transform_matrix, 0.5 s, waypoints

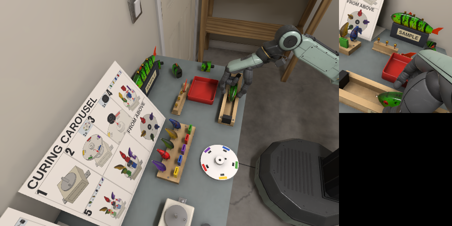R 611 101 48, 4 36 -93, 100 -1 3, 26, tips 20 25 149, 20 88 150, 8 53 89, -13 48 80. Base. Camera 637 693 669, 24 -55 -80, -94 -32 -6
matrix: -0.003 0.999 0.035 0.611 0.935 -0.010 0.355 0.101 0.355 0.034 -0.934 0.048; gripper: 0.026; thumb: 0.020 0.025 0.149; index: 0.020 0.088 0.150; middle: 0.008 0.053 0.089; ring: -0.013 0.048 0.080
base: 0.000 0.000 0.000

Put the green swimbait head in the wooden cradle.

matrix: -0.008 1.000 0.022 0.611 0.940 -0.001 0.340 0.085 0.340 0.023 -0.940 0.048; thumb: 0.019 0.025 0.149; index: 0.019 0.088 0.150
